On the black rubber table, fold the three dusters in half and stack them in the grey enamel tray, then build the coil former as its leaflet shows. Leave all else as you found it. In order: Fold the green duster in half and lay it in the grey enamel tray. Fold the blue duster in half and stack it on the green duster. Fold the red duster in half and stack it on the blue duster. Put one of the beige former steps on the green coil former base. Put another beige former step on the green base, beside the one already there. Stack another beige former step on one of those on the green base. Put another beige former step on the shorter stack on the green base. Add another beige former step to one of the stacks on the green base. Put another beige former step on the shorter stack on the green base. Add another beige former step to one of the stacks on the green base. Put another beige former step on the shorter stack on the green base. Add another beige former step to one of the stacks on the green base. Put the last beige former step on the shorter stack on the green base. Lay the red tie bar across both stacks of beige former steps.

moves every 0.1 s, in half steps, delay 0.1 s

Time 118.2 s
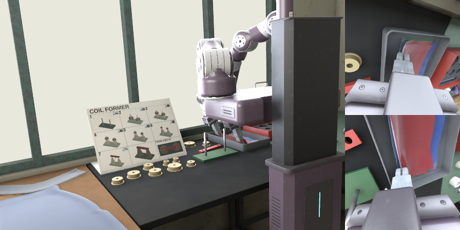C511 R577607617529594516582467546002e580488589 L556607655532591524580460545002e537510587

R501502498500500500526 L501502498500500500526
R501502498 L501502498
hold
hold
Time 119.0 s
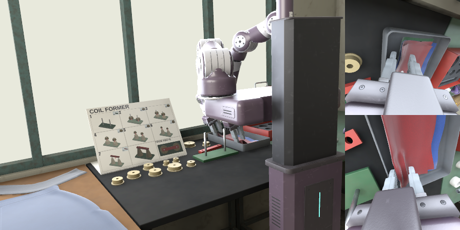C511 R577606617529594516582467546028e580487588 L555607655532591524580460545028e537508587

R486454490 L486452490
R486440490 L488438492
R490428493500500500510 L490428491500500500510
R491420495 L492418491
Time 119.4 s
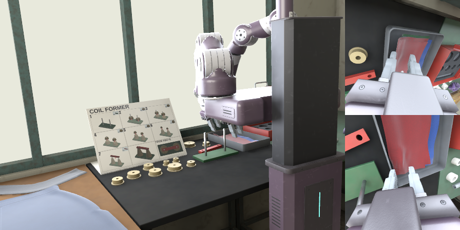C511 R574595615528594516582467546028e582477584 L553596654532591524580460545028e535497585

R495420495498502499512 L493416494500502500514
R497426495 L495424496
R499436498499500498510 L497436497498500499510
R499452498 L499452498
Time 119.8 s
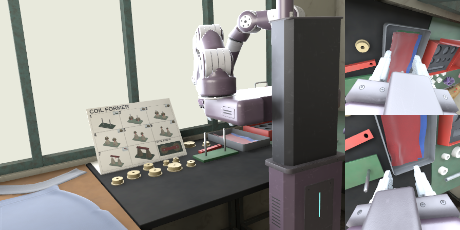C511 R573580615528595516583468546059e586466580 L551580653533591525580459544059e535485582

R499468498 L499466498
R499484498500500500500
L501492498
L501498498
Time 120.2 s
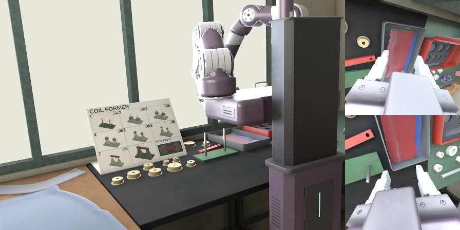C511 R572574615528595516582468546059e587463579 L551575652533591524580460545059e534482581

hold
hold
hold
R502500501499496502503 L494498484499500502500
R506500502499490504506 L488498468499500504503
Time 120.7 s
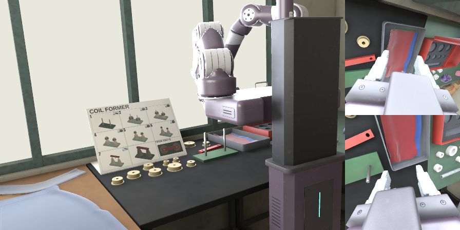C511 R572574615528595516582468547062e587463579 L550575652532592524580460545059e534482581

R510500503500484506500 L481496449496500505500
R512500503499478510505 L475496435495502505500
R512502503499474512500 L469496425494502507500
R511502505499472512504 L467498420493500509504
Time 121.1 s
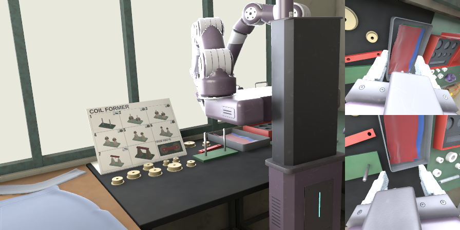C511 R574575616521596518577473557070e591461579 L546574641530593522581463545062e533474575

R512502508499472512500 L465498419493500509500
R513502506499472512505 L464498421491500508500
R511504505499472512500 L464498421491502510500
R511504505499472512504 L464498423491502510505
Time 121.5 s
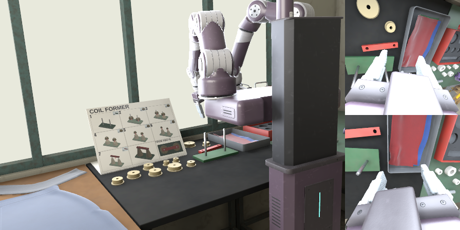C511 R577576617509598520566480572079e596459580 L539574625524595518583470547066e530466568

R512504503499472512500 L464500423491502508500
R512502503499472512505 L463500425491500508500
R510502503499472512500 L463500427491500510500
R510502503499472512504 L462500429491500510504
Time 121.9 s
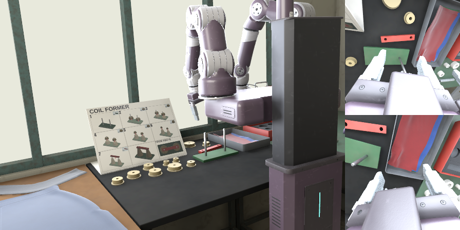C511 R579577619496598519551486585088e599457584 L532574610519597513585477547071e528461561

R510504503499472512500 L462500431493500509500
R510504503499472512500 L462500431493500509500
R508506502498472514500 L461500433493502509500
R507504498498474516500 L463502433493502509500
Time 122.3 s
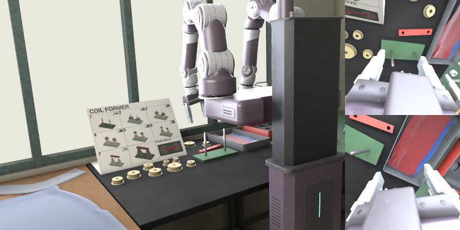C511 R581578620484598515533491594092e598454597 L524574596513599509586484548075e525457555

R507504496497474518500 L461504433494500507500
R510504495499476518500 L461508433494500507500
R509506492499476518500 L459512432496500507500
R509506490497476518500 L458516434496500507500
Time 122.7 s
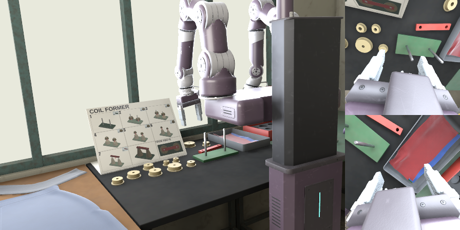C511 R582579619470595510516495599092e604456604 L516576583509599506587489548075e521456550

R509506490496476520500 L458518436496500507500
R509506490496476520500 L459522438496500507500
R510506488498476520500 L460526443496500507500
R510506486499476518500 L461528447495500509500
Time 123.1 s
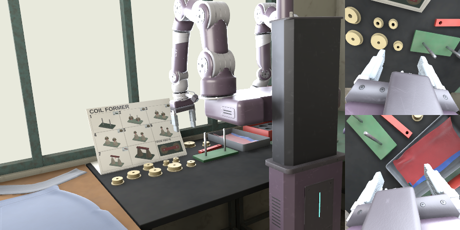C511 R584581617456590501498498600092e612460610 L507580570505600504587493548075e516457546

R510504486499476518500 L464530452493500509500
R510504486497476518500 L465534461496500507500e467526505
R510502486495478517500 L468548468e462540508
R511502484493480517500 L468562472499500504500
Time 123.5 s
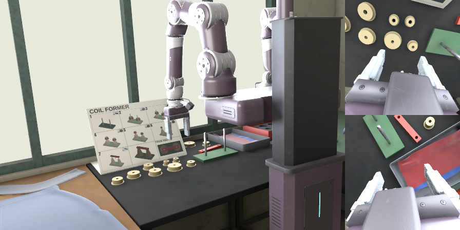C511 R586582615446584491481498598092e619465615 L500587562501600501588498548075e509463547

R506500485493484517500 L475578478
R503500488494486515500 L484590485
R502500492495492511500 L490588491
R502498494498496508500 L497578495
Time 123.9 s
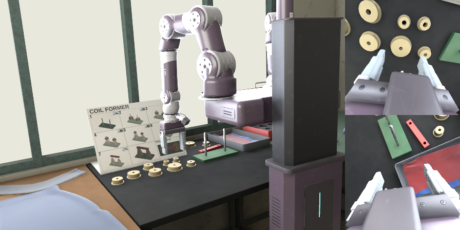C511 R588583612438576480469500595092e624470618 L495606558500600500588500548075e501479552

R501498496e505504505 L501560496e508564488
R501498498499500504500e501504511 L501542498e518548480
R501498498 L501520498e510524488
Le501508498
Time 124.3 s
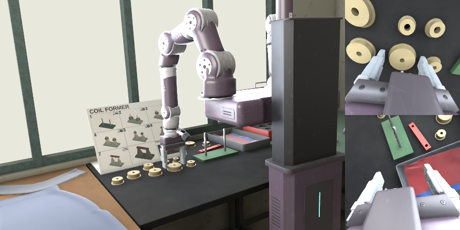C511 R588582612436574479469500595092e625470620 L496615558500600500588500548075e502488550

hold
hold
hold
hold
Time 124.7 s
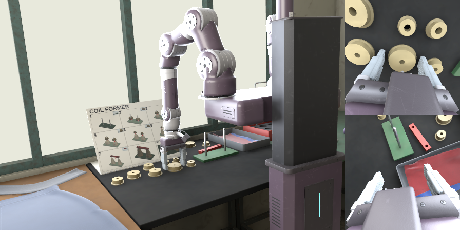C511 R588582612436574479469500595092e625471619 L496615558500600500588500548075e502489550

hold
L502500501
hold
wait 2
L502500494500500500490
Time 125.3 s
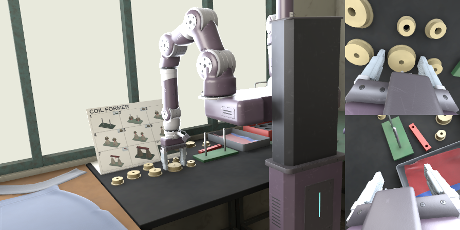C511 R588582612436574479469500595092e625471619 L496615558500600500588500548075e502489551

Re498500499 L504500493500500500460e491500510
L504500495500500500460e490498512
L501500498500498500490
L501500498500500500490
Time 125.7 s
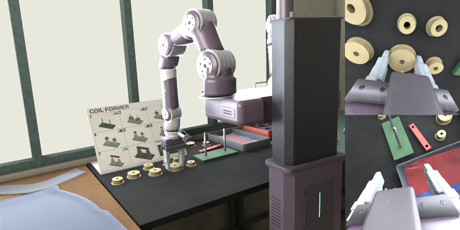C511 R588582612436574479469500595092e625471619 L496616557500600500588500548057e501488552

L501500498500500500490
hold
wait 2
L501486498
L501472498
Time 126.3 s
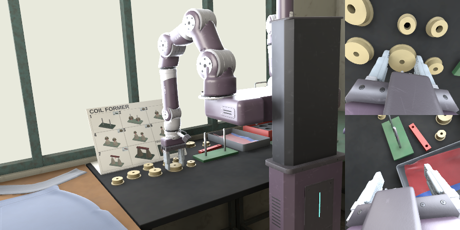C511 R588583612436574479469500595092e625471619 L496615557500600500587500548057e501488552

L501452498e521460477
L502438499e533450464
Re498500499 L506426502e537438465
L509418505
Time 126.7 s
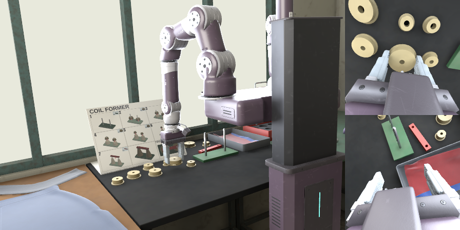C511 R588582612436574479469500595092e625471619 L496605557499600500587500549057e507477546

L516420511
L521426514
L529442521
L538456526
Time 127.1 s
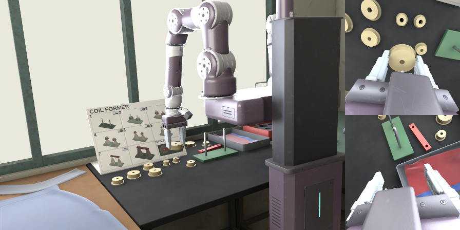C511 R588583612436574479469500595092e625471619 L500589560499600500587501549057e515465542

Re501500498 L548464535e534472514
Re501500496 L558468544e533472524
L567474548501500496500e537482525
L571482549e541492522
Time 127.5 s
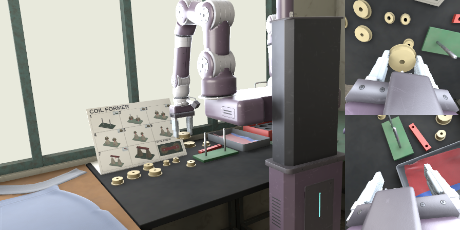C511 R588583612436574479469500595092e625471619 L510582567499600500587501549057e523459545

L571488549e540500522
L567496548e537506525
L562504545e532510528
L555508541
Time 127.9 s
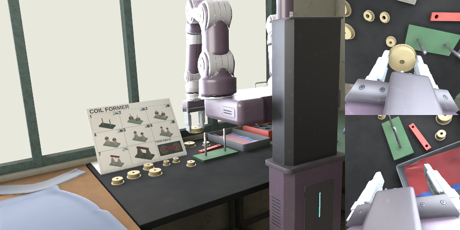C511 R588583612436574479469500595092e625471619 L524581577499600499587501549057e531460550

L543508531
L531506521
L518504509
hold
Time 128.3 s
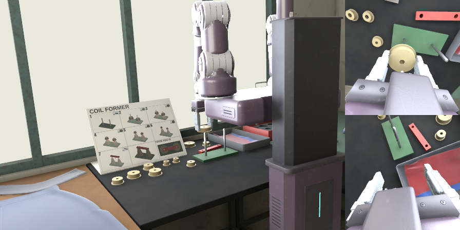C511 R588583612436574479469500595092e625471619 L532583584500600500587500549057e534462554

hold
hold
L498498499
hold
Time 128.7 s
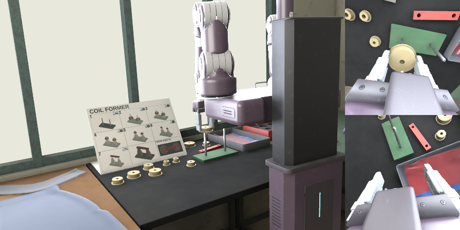C511 R588582612436574479469500595092e625471619 L532583584500600500587500549057e534462554

L498498501
L496500501
L493502502
hold
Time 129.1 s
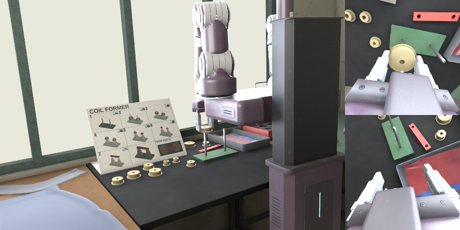C511 R588583612436574479469500595092e625471619 L531583584500600500587500549057e534462554

L498502499
hold
hold
hold
